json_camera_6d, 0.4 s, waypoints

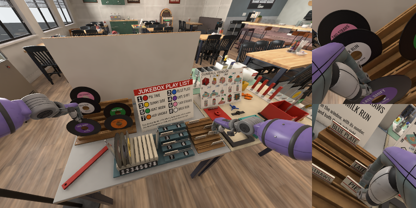R 371 172 655, 0 74 67, -24 -65 72, 0, tips 16 40 124, 20 54 125, 4 52 125, -12 50 121. L -415 82 568, 0 74 67, 25 65 -72, 0, tips 15 -40 124, 22 -52 126, 5 -53 124, -13 -52 122. Base. Head 6 42. Camera 640, 0 -74 -67
{"right": {"position": [0.371, 0.172, 0.655], "rotation": [-0.970, 0.165, -0.180, -0.244, -0.654, 0.716], "gripper": 0.000, "thumb": [0.016, 0.040, 0.124], "index": [0.020, 0.054, 0.125], "middle": [0.004, 0.052, 0.125], "ring": [-0.012, 0.050, 0.121]}, "left": {"position": [-0.415, 0.082, 0.568], "rotation": [0.969, -0.163, 0.184, 0.246, 0.654, -0.715], "gripper": 0.000, "thumb": [0.015, -0.040, 0.124], "index": [0.022, -0.052, 0.126], "middle": [0.005, -0.053, 0.124], "ring": [-0.013, -0.052, 0.122]}, "base": [0.000, 0.000, 0.000], "head": [0.107, 0.739]}

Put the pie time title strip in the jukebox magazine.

{"right": {"position": [0.369, 0.112, 0.600], "rotation": [-0.970, 0.164, -0.180, -0.243, -0.653, 0.717], "gripper": 0.000, "thumb": [0.016, 0.054, 0.119], "index": [0.020, 0.046, 0.122], "middle": [0.004, 0.048, 0.124], "ring": [-0.012, 0.049, 0.121]}, "left": {"position": [-0.416, 0.012, 0.504], "rotation": [0.969, -0.165, 0.186, 0.248, 0.653, -0.716], "gripper": 0.000, "thumb": [0.017, -0.056, 0.118], "index": [0.020, -0.043, 0.123], "middle": [0.005, -0.051, 0.123], "ring": [-0.012, -0.048, 0.121]}, "base": [0.000, 0.000, 0.000], "head": [0.106, 0.738]}
